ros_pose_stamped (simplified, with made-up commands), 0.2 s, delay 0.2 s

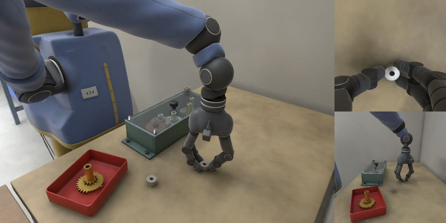R 748 -54 844, 0 -1 -100, -93 -37 0, 17, tips 0 -20 176, 15 19 178, -15 20 178. Base. Camera 1000 -501 1283, -58 65 -48, 74 67 0
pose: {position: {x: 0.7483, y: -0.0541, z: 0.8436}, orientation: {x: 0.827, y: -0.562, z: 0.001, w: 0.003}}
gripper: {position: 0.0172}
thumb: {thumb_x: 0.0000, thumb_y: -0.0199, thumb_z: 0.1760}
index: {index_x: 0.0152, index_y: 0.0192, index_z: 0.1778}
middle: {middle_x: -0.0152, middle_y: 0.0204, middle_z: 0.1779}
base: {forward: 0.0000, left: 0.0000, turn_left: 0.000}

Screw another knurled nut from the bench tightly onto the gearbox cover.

pose: {position: {x: 0.7484, y: -0.0547, z: 0.8642}, orientation: {x: 0.864, y: -0.503, z: 0.000, w: 0.003}}
gripper: {position: 0.0019}
thumb: {thumb_x: 0.0000, thumb_y: -0.0102, thumb_z: 0.1724}
index: {index_x: 0.0152, index_y: 0.0118, index_z: 0.1753}
middle: {middle_x: -0.0152, middle_y: 0.0141, middle_z: 0.1756}
base: {forward: 0.0001, left: -0.0001, turn_left: 0.000}
